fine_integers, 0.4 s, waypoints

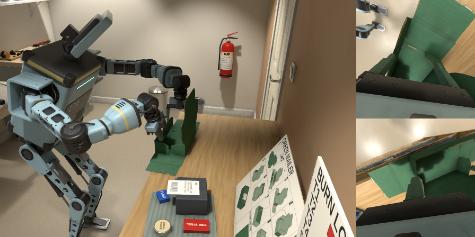R 583 -140 944, 16 29 -94, 8 95 31, 0. L 617 98 919, -4 -10 -99, 99 15 -5, 104. Base. Camera 892 -1217 1605, -19 87 -45, 98 21 0
58332,-13958,94440,1550,29513,4529,0,61712,9838,91870,20135,23558,-1620,10388,0,0,0

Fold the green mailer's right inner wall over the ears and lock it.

55270,-21412,91908,1978,28085,5811,0,61729,9865,90577,20191,23578,-1593,10285,9,7,1
